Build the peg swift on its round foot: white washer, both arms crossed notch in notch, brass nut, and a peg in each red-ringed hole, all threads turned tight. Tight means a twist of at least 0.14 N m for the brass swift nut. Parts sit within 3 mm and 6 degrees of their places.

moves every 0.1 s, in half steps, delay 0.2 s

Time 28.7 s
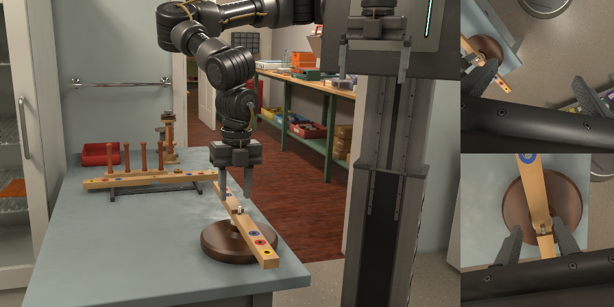C516 R503594486500600500594501535050e467499527 L577528481500600500587500450110e616427443

R429512618502442499500
R430514620502444499500
R429512618500446500500
R430512620500446500500
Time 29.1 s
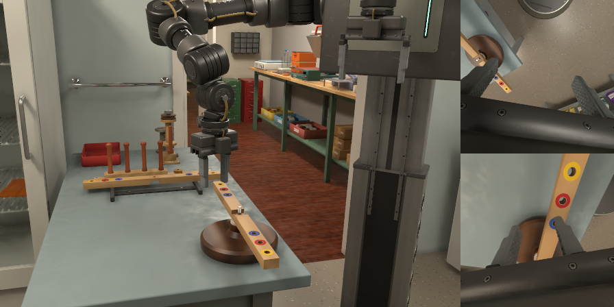C516 R490595508500600500573500568050e459497551 L577527481500600500587500450110e616427443

R430512620500446500500
R429512618500444500500
R429514618501444502500
R431514617501444502500
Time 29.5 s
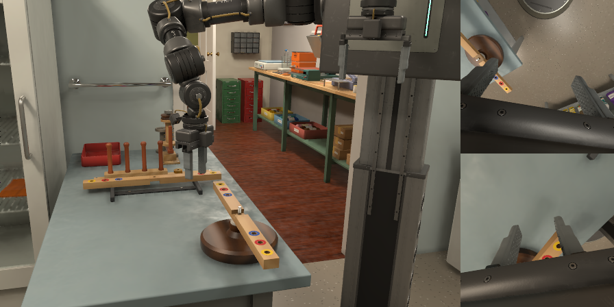C516 R476597531500600500544500590050e458495579 L577527481500600500587500450110e616427443

R429514618500444500500
R429512618500444500500
R431512613500442500500
R437516607500436500500
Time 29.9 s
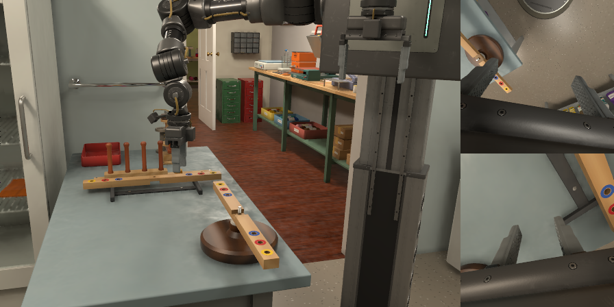C516 R463600553500600500510500600050e463491600 L577527481500600500587500450110e616427443

R446522589498444501500
R456530573
R470532548501488502500
R485530523
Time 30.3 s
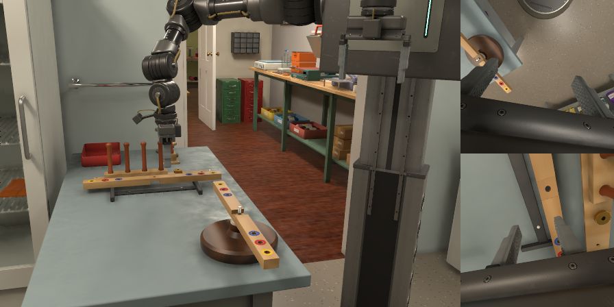C516 R453604571500600499476501597050e467489610 L577527481500600500587500450110e616427443

R495522507
hold
hold
hold
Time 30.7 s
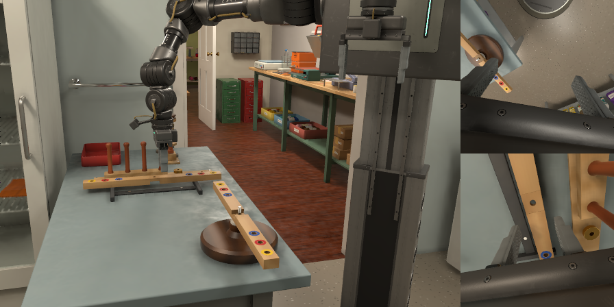C516 R450609575500600500475500597050e467490609 L577527481500600500587500450110e616427443

R502510499
R502524499
R501540497
R501544497
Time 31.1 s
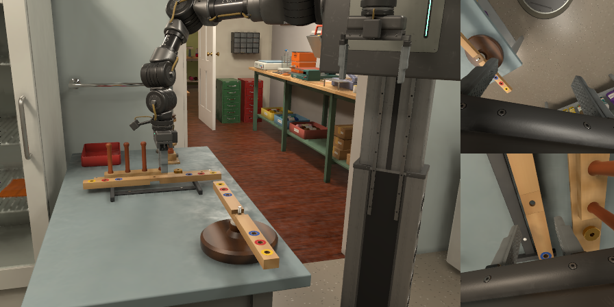C516 R451611575500600500475500597050e466491608 L577527481500600500587500450110e616427443

R500540500
R500528500
hold
hold
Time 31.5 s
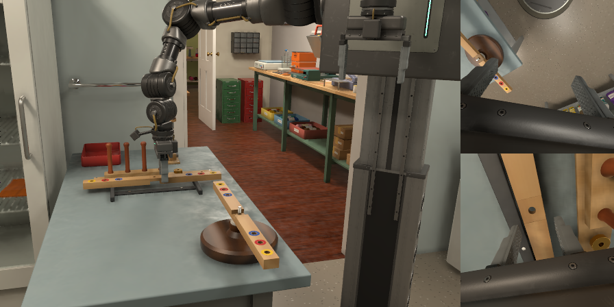C516 R451618574500600500475500597050e464494603 L577527481500600500587500450110e616427443

hold
R500500500500500500460
R500500500500500500460
R500500500500500500460
hold
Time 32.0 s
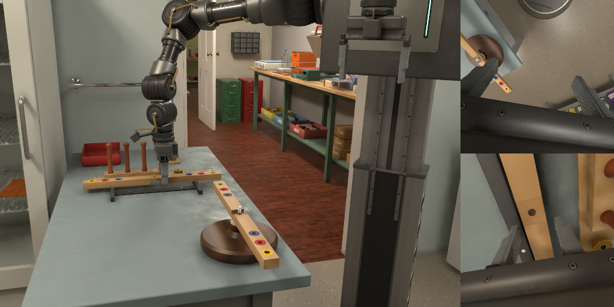C516 R451619574500600500475500597050e464495602 L577527481500600500587500450110e616427443

R500500500500500500464
hold
R500498500
R500484500
R502462499
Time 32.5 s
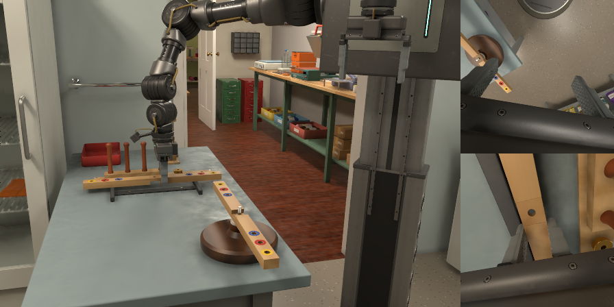C516 R451619574500600500475500597029e464495602 L577527481500600500587500450110e616427443

R504426496
R513400485
R531398455
R554420424
